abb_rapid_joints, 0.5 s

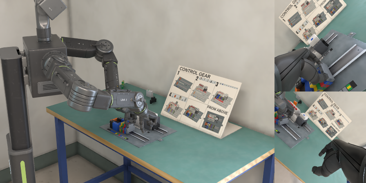R joints 62 89 -83 121 69 -36 15, 431 -330 150, 0 1 -100, 90 43 0, 21, tips 12 16 104, 12 62 105, 5 37 62, -9 34 56, -18 33 50. L joints 85 -6 -125 92 53 -81 136, 445 -60 51, -1 1 -100, -93 -37 0, 16, tips 12 -19 104, 12 -58 105, 6 -38 53, -9 -36 47, -18 -35 43. Torso joints 830. Base. Camera -183 -1916 973, 32 88 -35, 94 -34 -1
T_ROB_R: MoveAbsJ [61.7,88.5,-83.2,121.5,68.5,-35.6,15.0], vmax, fine, tool0;
T_ROB_R: g_MoveTo 20.9;
T_ROB_R: Set_thumb [12.3,16.0,104.2];
T_ROB_R: Set_index [12.5,62.4,104.9];
T_ROB_R: Set_middle [5.3,36.5,62.3];
T_ROB_R: Set_ring [-8.6,33.5,55.8];
T_ROB_R: Set_little [-17.7,32.8,50.0];
T_ROB_L: MoveAbsJ [85.3,-6.0,-125.2,92.4,52.6,-80.5,135.5], vmax, fine, tool0;
T_ROB_L: g_MoveTo 16.0;
T_ROB_L: Set_thumb [12.5,-19.3,104.3];
T_ROB_L: Set_index [12.2,-58.4,105.1];
T_ROB_L: Set_middle [5.5,-37.6,52.5];
T_ROB_L: Set_ring [-8.6,-36.1,47.0];
T_ROB_L: Set_little [-18.1,-34.9,43.0];
Set_torso [830.2];
Set_base [0.0,0.0,0.0];

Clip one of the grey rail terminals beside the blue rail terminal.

T_ROB_R: MoveAbsJ [61.8,88.0,-83.1,120.9,69.0,-35.9,14.7], vmax, fine, tool0;
T_ROB_R: g_MoveTo 21.0;
T_ROB_R: Set_thumb [12.4,15.9,104.2];
T_ROB_R: Set_index [12.4,62.2,104.9];
T_ROB_R: Set_middle [5.2,36.6,62.5];
T_ROB_R: Set_ring [-8.6,33.5,55.7];
T_ROB_R: Set_little [-17.4,32.9,50.1];
T_ROB_L: MoveAbsJ [81.7,-5.5,-124.7,89.8,49.8,-80.6,134.0], vmax, fine, tool0;
T_ROB_L: g_MoveTo 1.3;
T_ROB_L: Set_thumb [14.2,-35.8,100.1];
T_ROB_L: Set_index [14.7,-42.3,100.4];
T_ROB_L: Set_middle [5.5,-37.6,52.9];
T_ROB_L: Set_ring [-8.7,-36.4,46.5];
T_ROB_L: Set_little [-17.7,-34.6,43.4];
Set_torso [829.0];
Set_base [-0.1,0.0,0.0];
